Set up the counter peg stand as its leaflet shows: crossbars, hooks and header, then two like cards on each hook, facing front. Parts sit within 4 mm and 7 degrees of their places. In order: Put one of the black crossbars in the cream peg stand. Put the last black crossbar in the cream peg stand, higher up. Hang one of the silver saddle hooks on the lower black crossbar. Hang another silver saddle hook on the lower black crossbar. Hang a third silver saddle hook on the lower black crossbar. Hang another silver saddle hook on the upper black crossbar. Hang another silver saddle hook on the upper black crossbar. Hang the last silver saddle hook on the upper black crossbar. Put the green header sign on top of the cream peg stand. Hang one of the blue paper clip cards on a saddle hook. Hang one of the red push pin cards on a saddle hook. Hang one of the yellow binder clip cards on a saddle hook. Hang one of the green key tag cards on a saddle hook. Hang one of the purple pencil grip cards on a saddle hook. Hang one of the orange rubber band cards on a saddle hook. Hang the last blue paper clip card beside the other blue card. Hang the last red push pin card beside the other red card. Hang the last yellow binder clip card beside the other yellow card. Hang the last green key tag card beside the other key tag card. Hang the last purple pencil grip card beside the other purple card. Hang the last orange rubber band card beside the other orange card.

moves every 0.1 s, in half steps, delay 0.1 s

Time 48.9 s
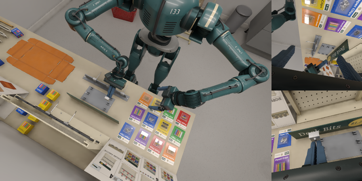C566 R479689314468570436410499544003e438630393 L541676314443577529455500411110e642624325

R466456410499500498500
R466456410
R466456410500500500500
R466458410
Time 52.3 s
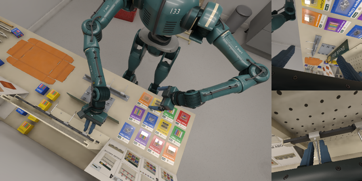C566 R461680268468571437410499544016e460627374 L541676314443577529455500411110e642624325

R526486553
R539488573
R545498583500500500506
R548514583
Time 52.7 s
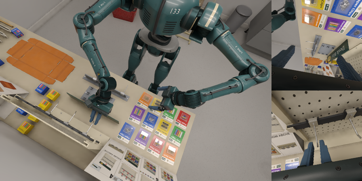C566 R467678280468571437410499544016e451624379 L541676314443577529454500411110e642624325

R550526582500500500511e474504522
R553530583e481506518
R552530581498500501505e487514513
R552532581e492520510
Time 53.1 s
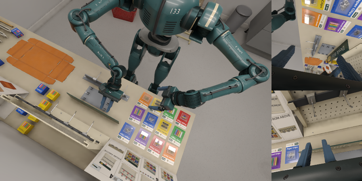C566 R478683298468570436410499544032e445624385 L541676314443577529454500411110e642624325

R552532581500502500505e499518503
R552532581e503522501
R550532579500500500505
R550534579
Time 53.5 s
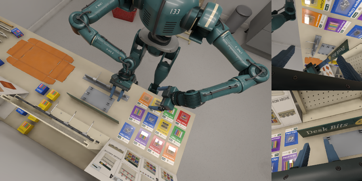C566 R491691318468569436410499544042e444630386 L541676314443577529454500411110e642624325

R547544574
R540560567
R531562554
R521554539
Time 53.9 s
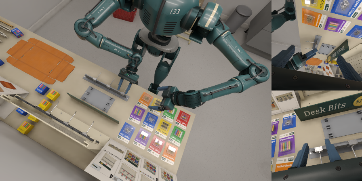C566 R500702333468569436410499544042e448640386 L541676314443577529455500411110e642624325

R511538524
R504518509
R501504502
hold
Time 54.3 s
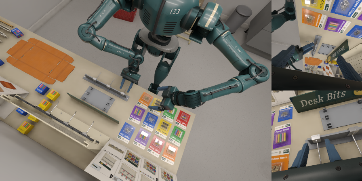C566 R501707336468569436410499544042e449644386 L541676314443577529455500411110e642624325

hold
R498520497498500501480
R496538493498500501472
R497536495
R499524496
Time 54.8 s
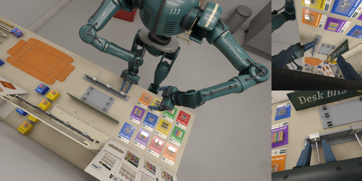C566 R501712335467569435410499544024e450646386 L541676314443577529455500411110e642624325

R499514498
hold
hold
R500500500500500500486
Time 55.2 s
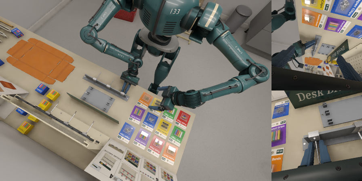C566 R500715334467569435410499544014e451648387 L541676314443577529455500411110e642624325

hold
hold
hold
hold
